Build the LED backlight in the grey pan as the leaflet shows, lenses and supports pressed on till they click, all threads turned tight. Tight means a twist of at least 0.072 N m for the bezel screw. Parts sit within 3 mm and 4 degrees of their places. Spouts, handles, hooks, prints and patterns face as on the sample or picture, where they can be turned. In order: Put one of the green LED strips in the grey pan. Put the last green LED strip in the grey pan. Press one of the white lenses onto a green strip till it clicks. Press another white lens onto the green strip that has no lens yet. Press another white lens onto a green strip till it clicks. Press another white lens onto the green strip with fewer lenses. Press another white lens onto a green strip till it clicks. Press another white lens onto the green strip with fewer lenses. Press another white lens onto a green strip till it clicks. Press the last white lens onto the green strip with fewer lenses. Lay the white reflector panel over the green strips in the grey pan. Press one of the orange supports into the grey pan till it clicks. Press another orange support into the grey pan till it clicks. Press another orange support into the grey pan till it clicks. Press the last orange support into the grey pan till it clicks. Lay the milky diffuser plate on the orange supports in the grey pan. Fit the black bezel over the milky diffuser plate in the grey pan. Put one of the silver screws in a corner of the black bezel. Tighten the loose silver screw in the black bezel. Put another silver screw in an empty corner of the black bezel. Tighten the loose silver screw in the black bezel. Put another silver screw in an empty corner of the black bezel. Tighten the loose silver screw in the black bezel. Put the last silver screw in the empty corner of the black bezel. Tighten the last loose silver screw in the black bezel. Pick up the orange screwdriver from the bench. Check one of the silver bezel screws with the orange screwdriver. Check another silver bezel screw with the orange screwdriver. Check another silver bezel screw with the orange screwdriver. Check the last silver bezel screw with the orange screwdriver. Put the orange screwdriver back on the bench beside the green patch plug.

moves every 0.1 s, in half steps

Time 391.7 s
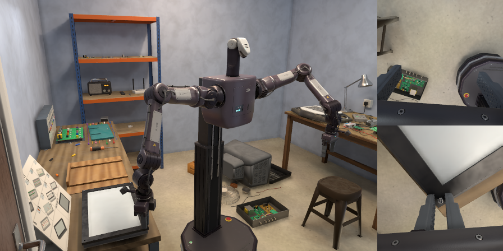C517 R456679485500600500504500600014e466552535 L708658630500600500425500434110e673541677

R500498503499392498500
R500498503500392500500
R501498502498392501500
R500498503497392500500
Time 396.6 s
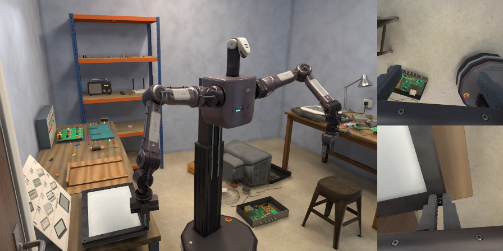C517 R456680485500600500597500525008e463554537 L708658630500600500425500434110e673541677

R498498504500452500500
R498498504500412500500
R500498503500396500500
R500496500500394500500
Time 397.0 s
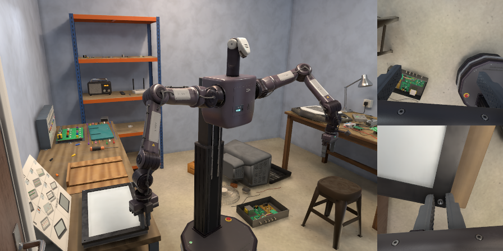C517 R456680485500600500570500572015e464553536 L708658630500600500425500434110e673541677

R500498500498392501500
R501498502498392501500
R501498504500392500500
R500498503500392500500
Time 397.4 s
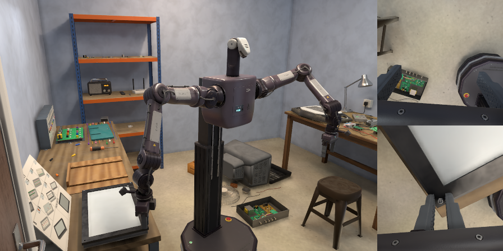C517 R456680485500600500495500600015e466552535 L708658630500600500425500434110e673541677

R500498503500392500500
R500498503500392500500
R498498501500392500500
R500498500499392498500
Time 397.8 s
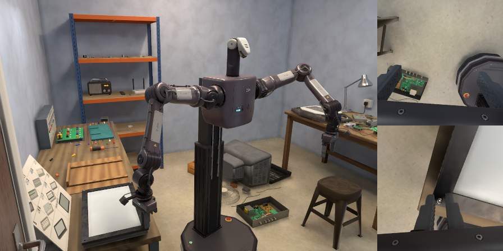C517 R456680485500600500423500564015e468551533 L708658630500600500425500434110e673541677

R501498502499394498500
R500498503500394500500
R500498503500392500500e521492482
R500498503500392500500
